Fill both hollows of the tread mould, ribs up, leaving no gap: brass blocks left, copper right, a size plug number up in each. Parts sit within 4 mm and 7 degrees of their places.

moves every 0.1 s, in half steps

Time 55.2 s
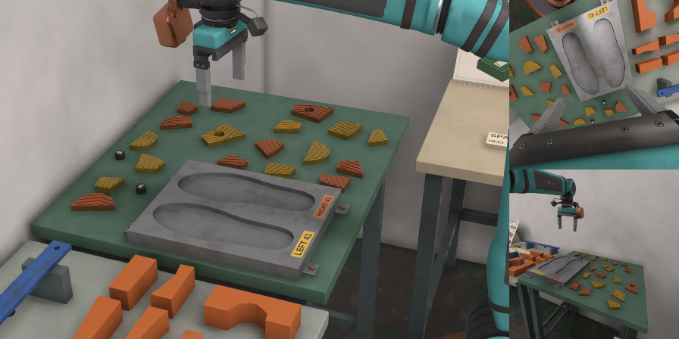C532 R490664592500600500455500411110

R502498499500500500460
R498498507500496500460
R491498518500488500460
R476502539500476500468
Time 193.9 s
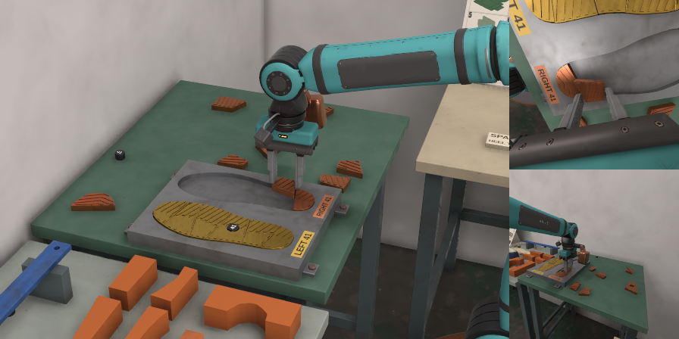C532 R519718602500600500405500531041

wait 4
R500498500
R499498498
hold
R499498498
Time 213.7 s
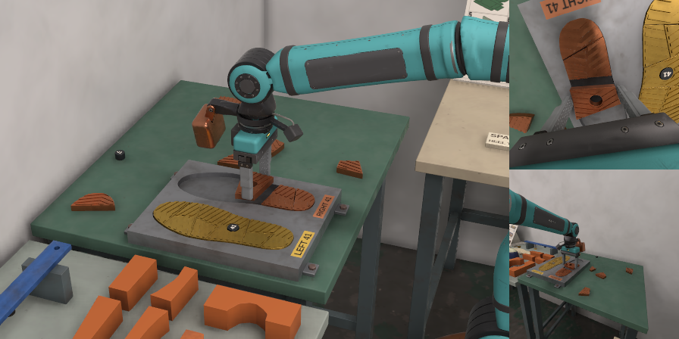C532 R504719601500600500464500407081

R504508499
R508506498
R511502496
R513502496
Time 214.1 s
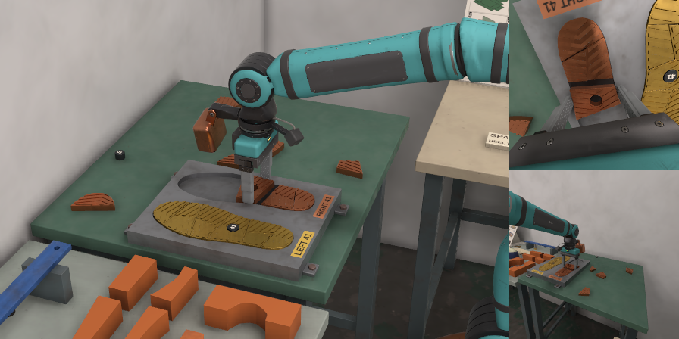C532 R505721600500600500464500407081

R515502495
R515502495
R513500496
hold
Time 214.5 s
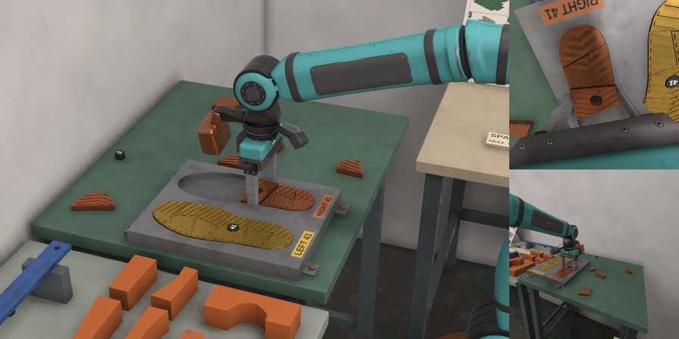C532 R507723600500600500464500407081

hold
hold
R502498499500500500510
R502498499500500500507
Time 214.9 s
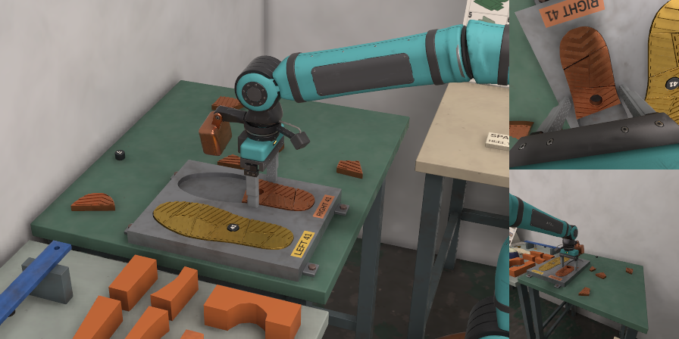C532 R508723599500600500464500407091

hold
hold
R500498500
R502490499
R501482502
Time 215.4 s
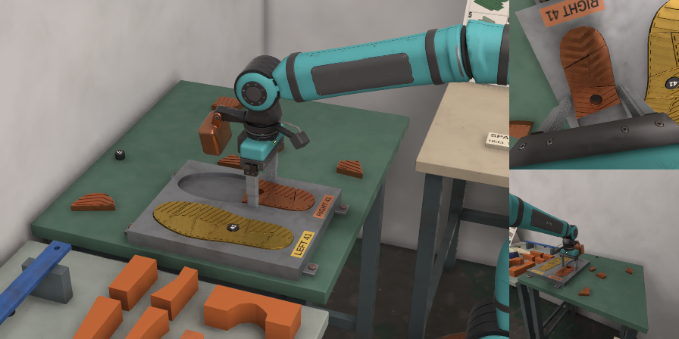C532 R508722600500600500464500407088

R500476508500508500500
R498474520500518500500
R494474542500536500500
R490476562500554500473
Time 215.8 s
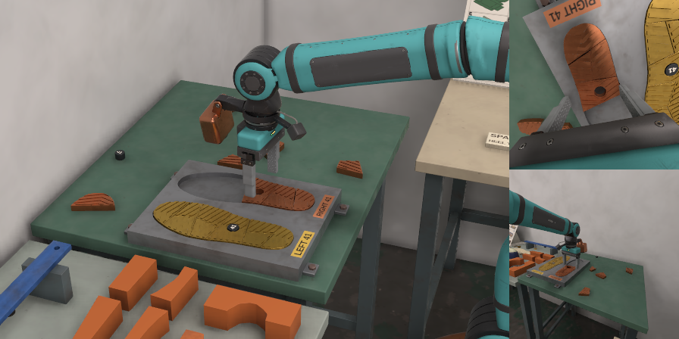C532 R507718604500600500453500412087

R485478586502574499500
R482482602502588499500
R481484613502598499500
R479486615500600500500
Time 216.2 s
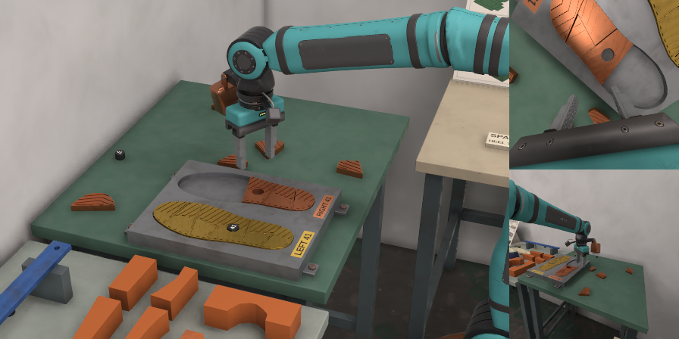C532 R504716618500600500421500439061

R480490617500602500500
R478492618502602499500
R479494620502602499500
R481494619502602499500
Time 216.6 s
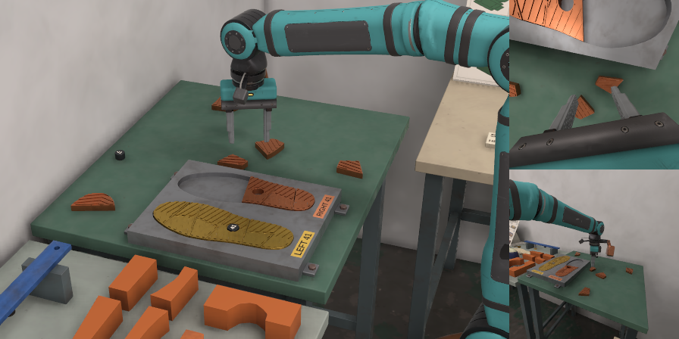C532 R500714639500600500400500500061

R481496619502602499500
R480496617502602499500
R478498618502602499500
R478498618500602500500
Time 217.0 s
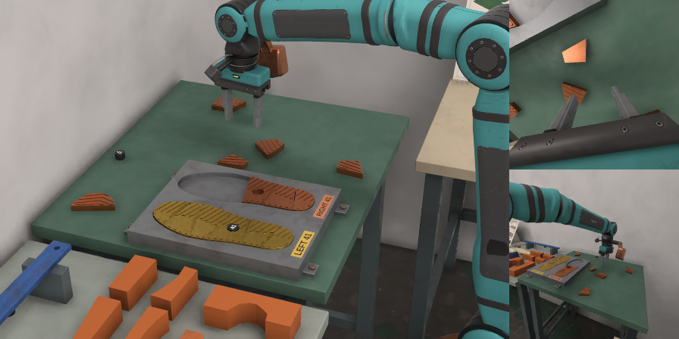C532 R496714659500600500416500555061

R480500617500602500500
R479502615500602500500
R479504615502602499500
R479504615502602499500
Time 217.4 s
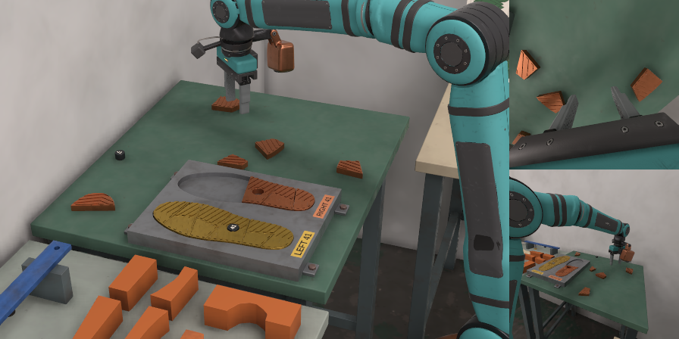C532 R493714678500600500461500592061

R477506616502602499500
R479508615500600500500
R482510602500590500500
R485514586500576500500
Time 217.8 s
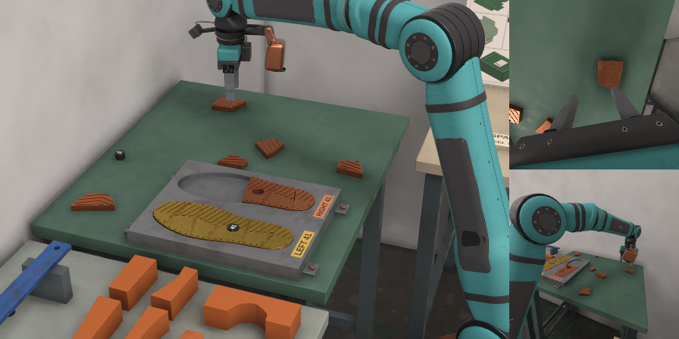C532 R489716697500600499515501599061

R489522558502552499500
R494530533503530501500
R498530513
R501524502
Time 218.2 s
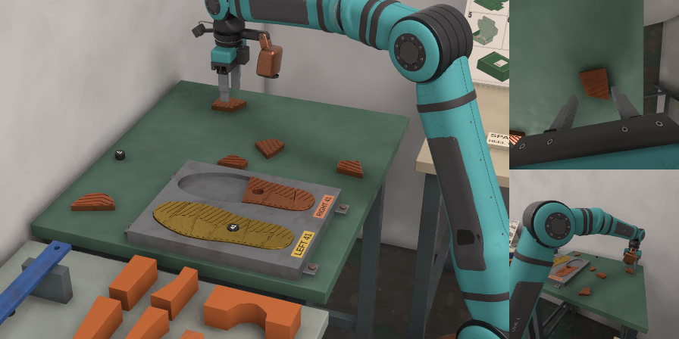C532 R488721703500600500533500594061

R502514499
R501506497500500500500
hold
hold
hold
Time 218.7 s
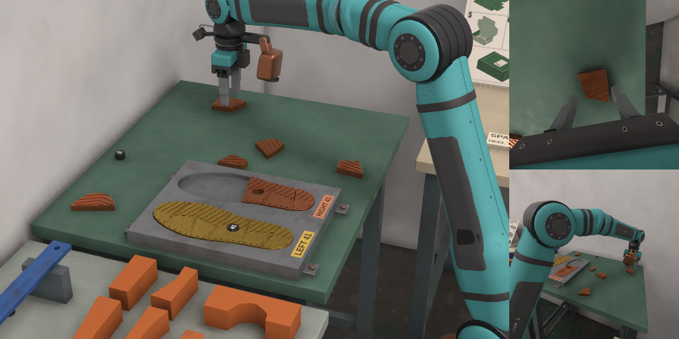C532 R488723703500600500533500594061

hold
hold
R499496496
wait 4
R503508501500502500500
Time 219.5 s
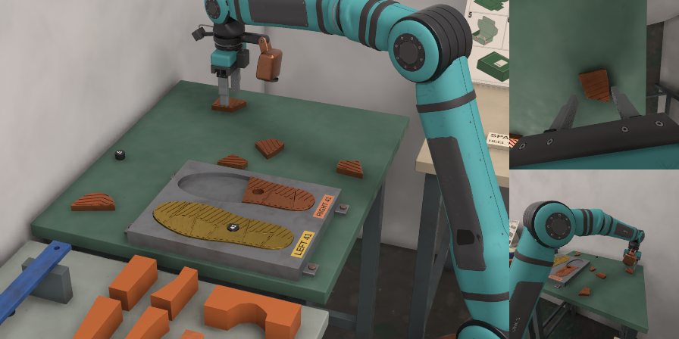C532 R488723703500600500533500594061

R503520503
R504526505
R503522501500502500500
R502512499
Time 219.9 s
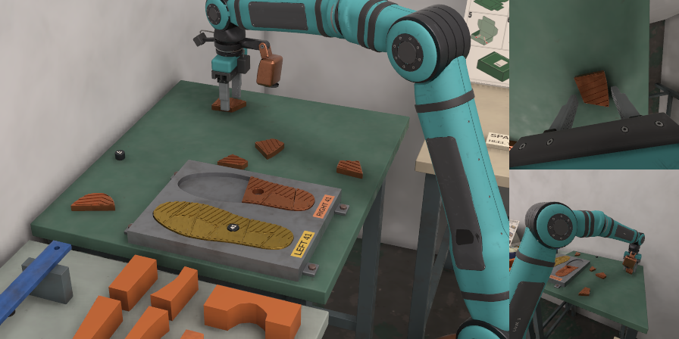C532 R488727704500600500534500594061

R501504497500500500460
R501498497500500500460
R501496497500500500460
R501496497500500500490
R501494497500500500490
R501484491500494500490
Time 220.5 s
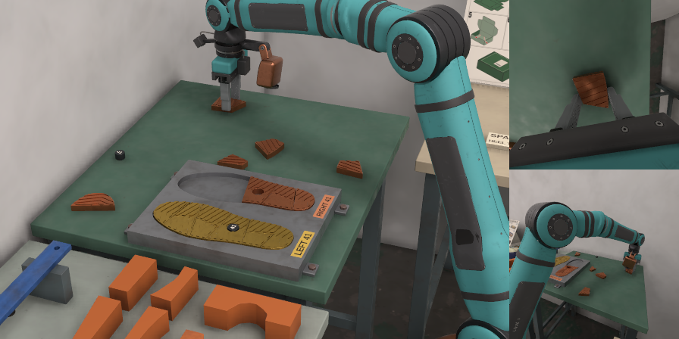C532 R488727704500600500534500594049

R501470483500486500500
R501458464502470499500
R501452443502452499500
R500452420500430500500
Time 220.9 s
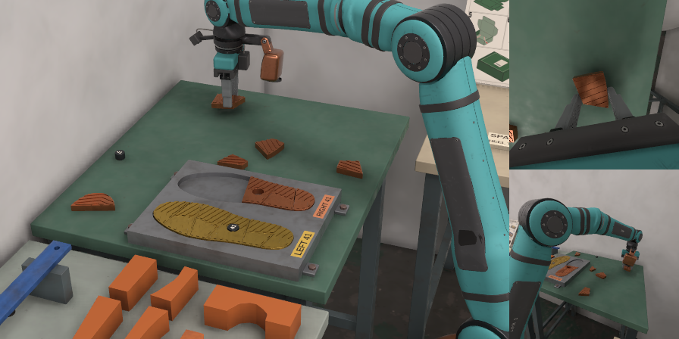C532 R488722698500600500516500599049

R501456403500414500500
R500462393501404502500
R501468389501400502500
R501472389500400500500
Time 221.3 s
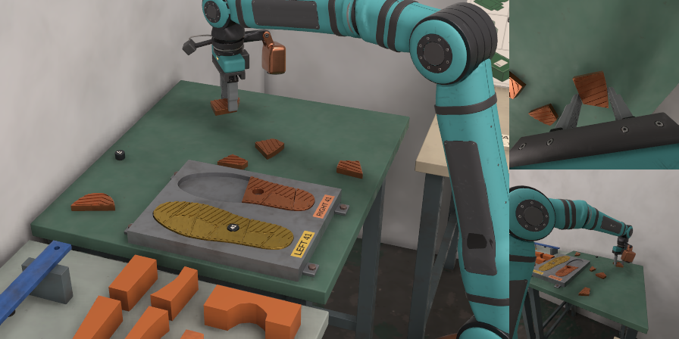C532 R488716681500600500463500593049

R501476389500400500500
R501478389500400500500
R501482389500400500500
R500482387500398500500
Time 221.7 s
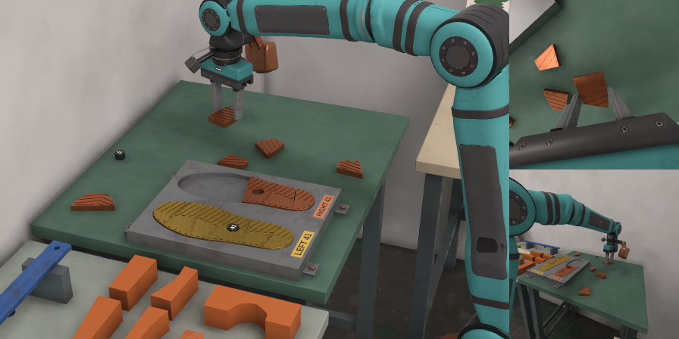C532 R488714663500600501418500558049

R500484387500398500500
R501486389498398501500
R501486389498400501500
R501488389498400501500
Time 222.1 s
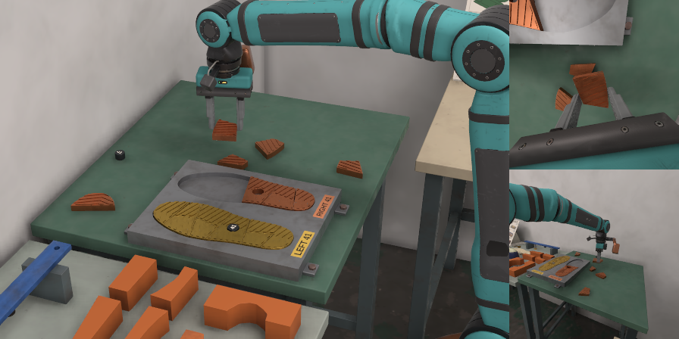C532 R488712645500600500400500503049

R501488389500400500500
R503490388500398500500
R503492388498398501500
R501494389498398501500
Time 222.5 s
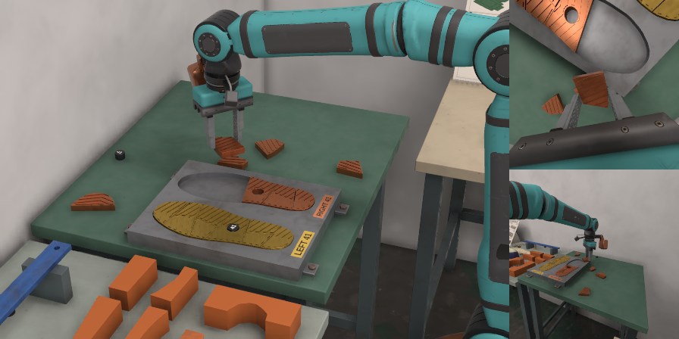C532 R488711627500600501415501447049

R501494389498400501500
R501498389498400501500
R502500391498402501500
R503504401498410501500
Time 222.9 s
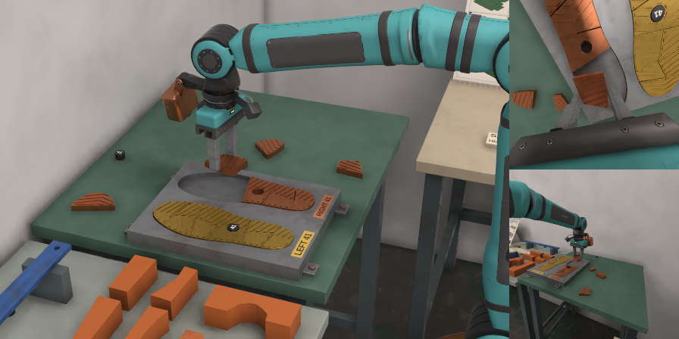C532 R488712609500600501457501410049

R501508416498424501500
R503518442498448501500
R503528468500470500500
R500528487
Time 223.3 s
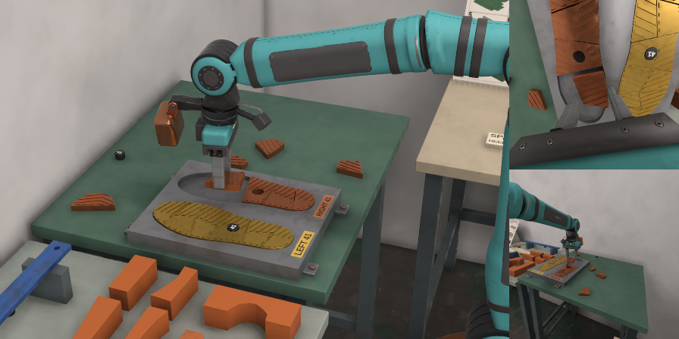C532 R488715599500600500485500401049

R501522496
R502512499
hold
hold
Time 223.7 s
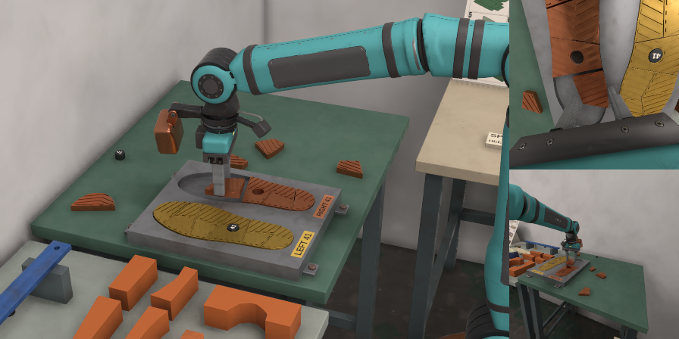C532 R488718599500600501486501401049

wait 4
R503496501
hold
hold
R503496501
hold
hold
hold
R504494499
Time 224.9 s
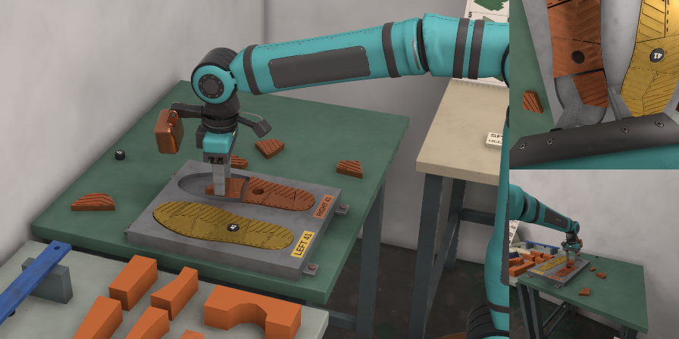C532 R488718599500600501486501401049

R504496499498498501500
hold
R504500499
R502504499500500500500
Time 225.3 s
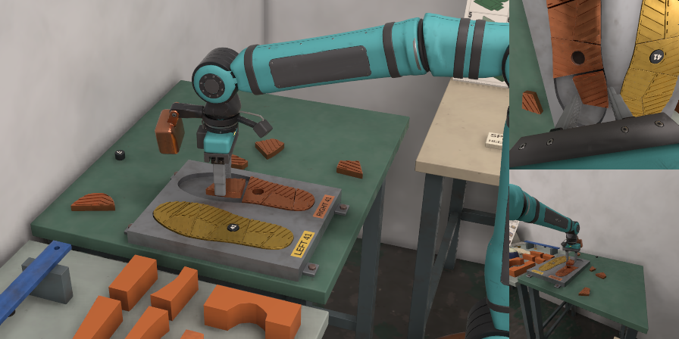C532 R488719599500600500487500401049

R502508499
R502510499
R504510499
R504508499
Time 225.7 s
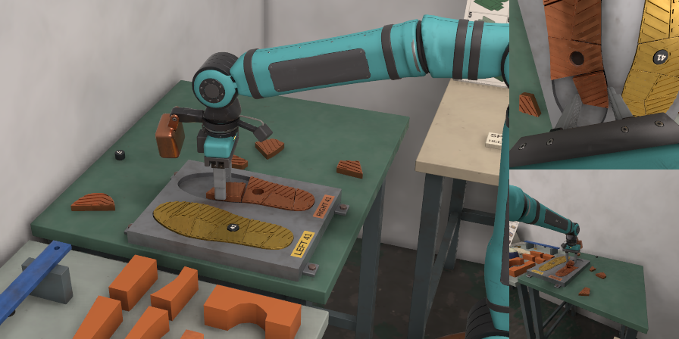C532 R489721599500600500487500401049

R504506499
R503504497
R503504497
hold
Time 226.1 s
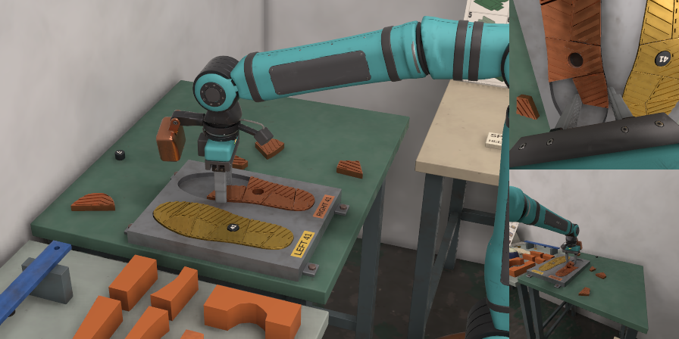C532 R489722599500600500487500401049

hold
hold
hold
R502498499500500500510
R502498499500500500507
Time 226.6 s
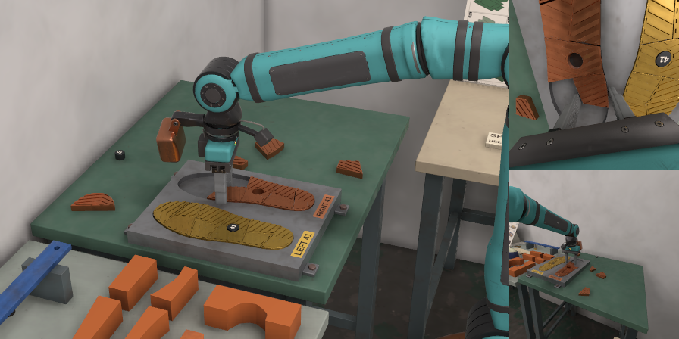C532 R489723599500600500487500401052

hold
hold
R502494499
R502486499
R507478502
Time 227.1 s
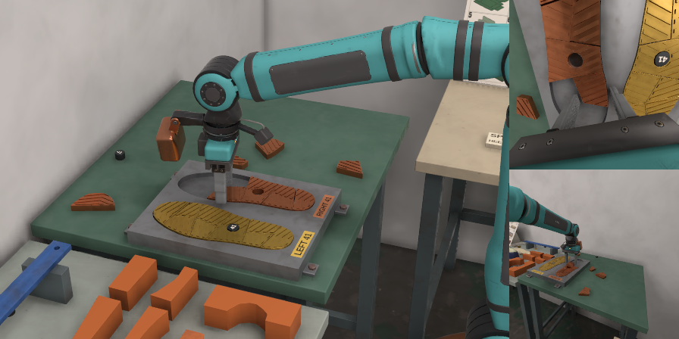C532 R489722599500600500487500401056

R515470508
R533468519500502500500
R558468530500504500500
R586472547500506500496
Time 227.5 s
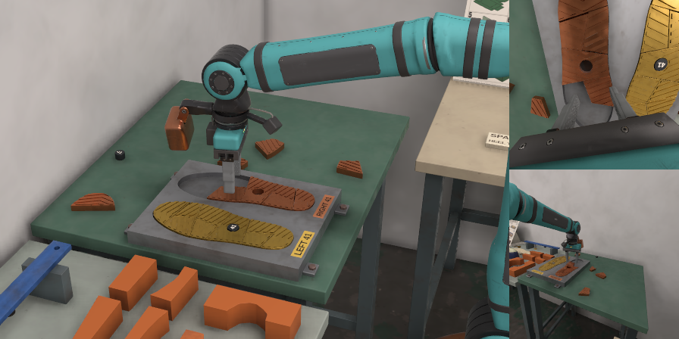C532 R495717602500600500485500401055

R611474560500506500500
R628482567500506500500
R635486571500506500500
R638492572502508499500
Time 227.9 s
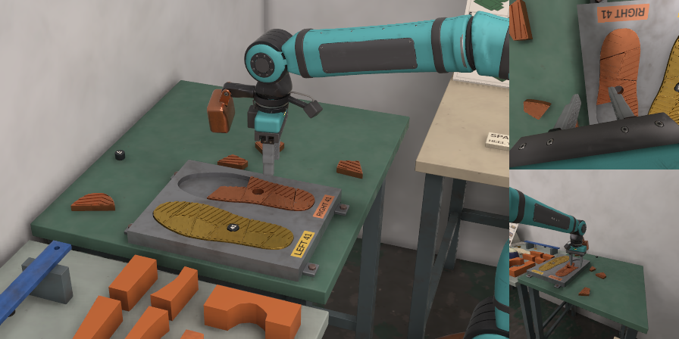C532 R515714613499600499482499402052

R638496574502508499500
R638502574501508497500
R638506574501506497500
R629510571501506497500
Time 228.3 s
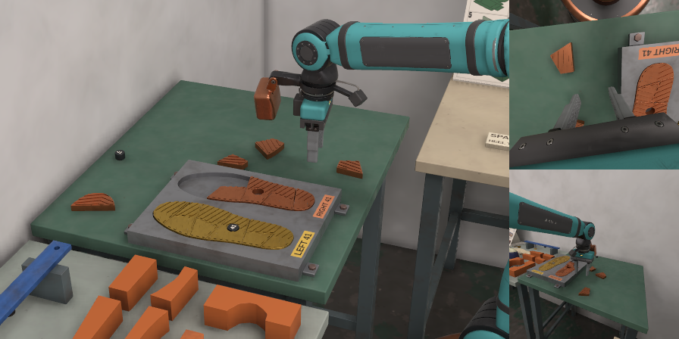C532 R537715625499600499478499403052

R615516561501506497500
R588524546
R554534527
R528536514
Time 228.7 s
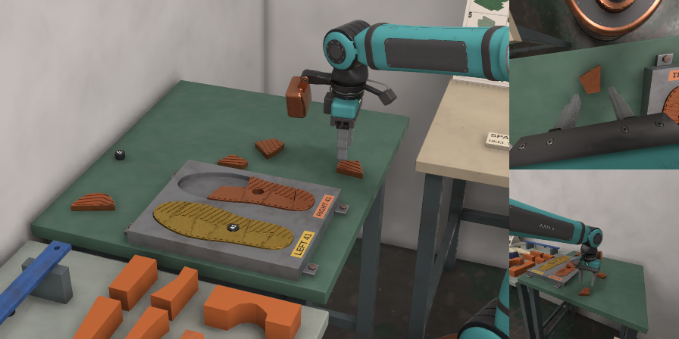C532 R550719632500600499475499403052

R510532505502500499500
R504520501
hold
hold
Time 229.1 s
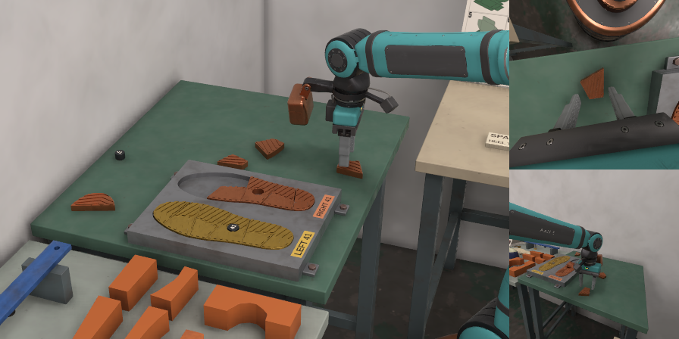C532 R551723633500600500475500403052

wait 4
R499498498
hold
hold
hold
R502510499
R502522499
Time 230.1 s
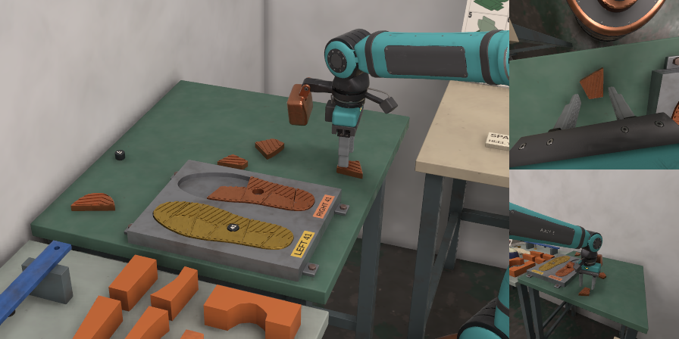C532 R551723633500600500475500403052

R501528497
R501522497
R501512497
R502506499500500500460
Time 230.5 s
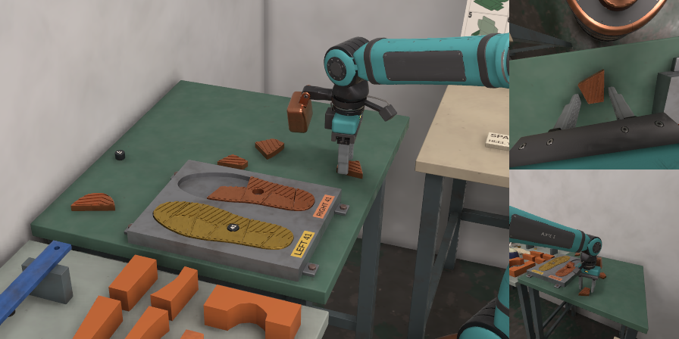C532 R551727633500600500475500403052

R502502499500500500460
R502500499500500500460
hold
R500496500
R497484499500504500500
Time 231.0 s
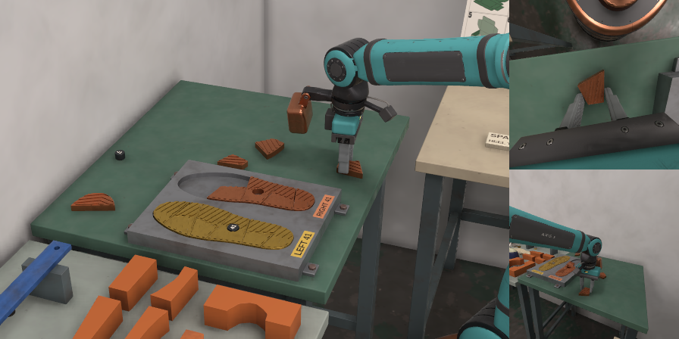C532 R551727633500600500475500403038

R490470495500510500500
R476454489500524500500
R454446481500540500500
R431444473500560500500
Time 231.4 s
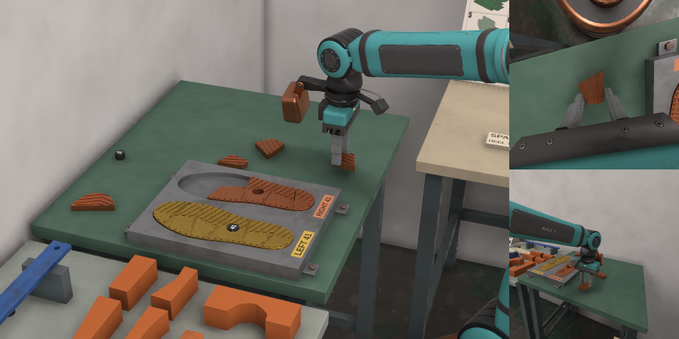C532 R546721631500600500461500408038

R412448467500574500500
R403456463500584500500
R398464461500590500500
R396472461501592502500
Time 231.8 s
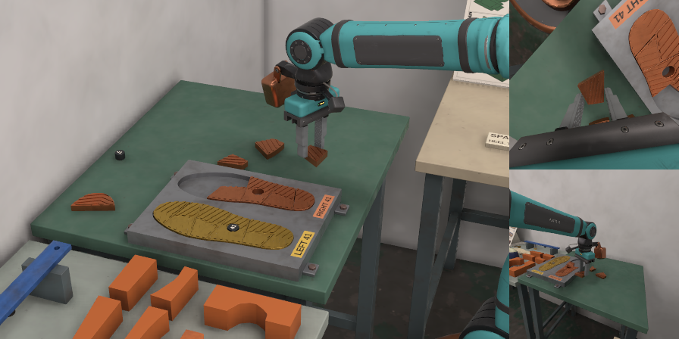C532 R530714625501600500423501436038

R395478459501592502500
R395482459501592502500
R393486460498592501500
R393490460498592501500
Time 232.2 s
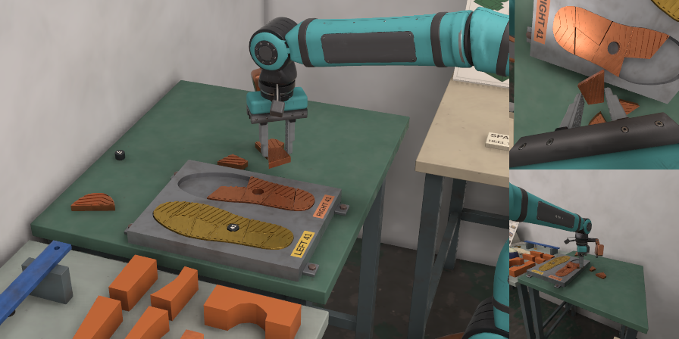C532 R512711619500600500401500483038

R396496461498590501500
R407502464500582500500
R422510470500570500500
R448522481500548500500
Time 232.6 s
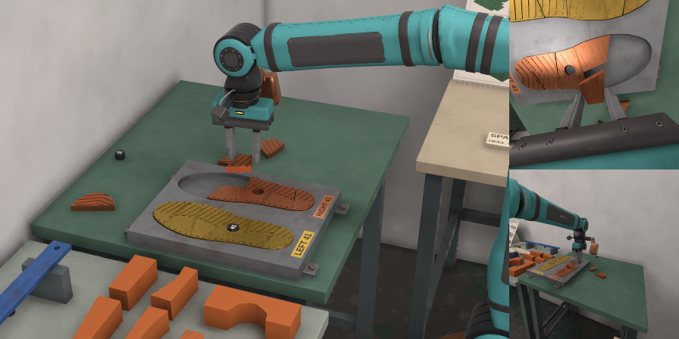C532 R498712614501600500403500525038

R471530488499526503500
R492530494
R499522498
R502512499
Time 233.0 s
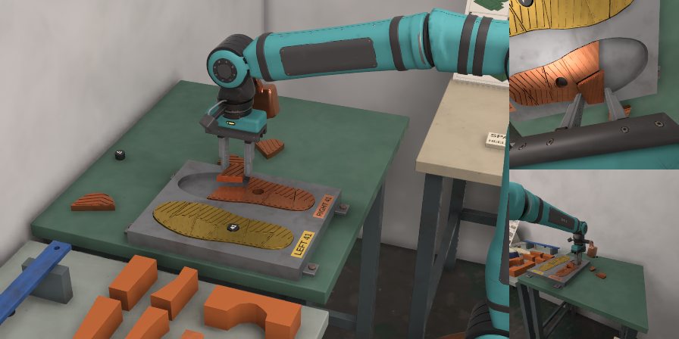C532 R495718612500600500407500536038

hold
hold
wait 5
R498496501
hold
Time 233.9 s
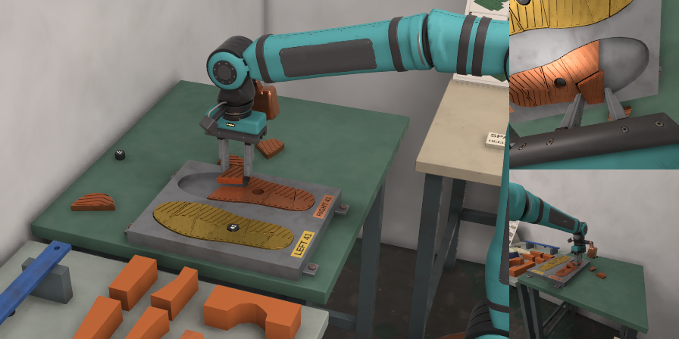C532 R494718612500600500406500535038

R498498501
R500502500
R502506499
R502508499
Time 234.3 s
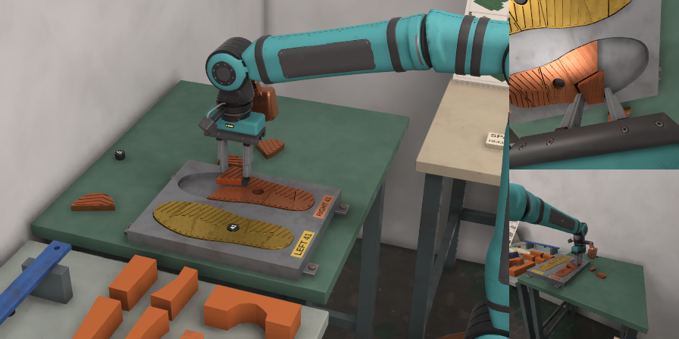C532 R494719613500600500406500535038

R502510499
R504508499
R508506498
R512502498502500499500
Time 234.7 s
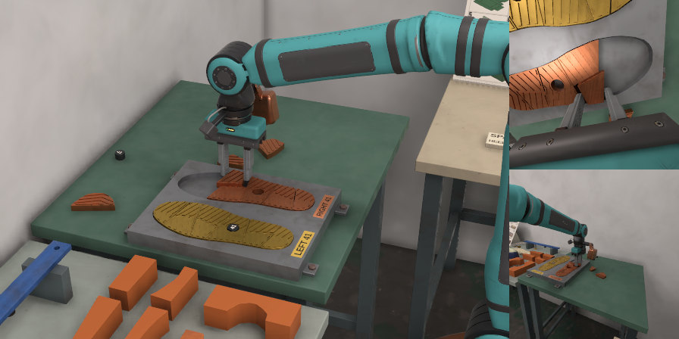C532 R495721612500600500406500535038

R516500497
R514498498
hold
hold
